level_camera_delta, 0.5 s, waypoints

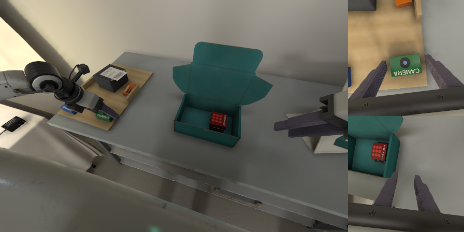R 321 321 202, -19 90 38, 91 31 -26, 39. L -298 447 365, 11 94 32, 95 0 -30, 91. Base. Head 17 52. Camera 482, 0 79 62, 100 0 0

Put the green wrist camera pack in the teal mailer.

R500500500 L500506500500500500471 B500500500 E499500
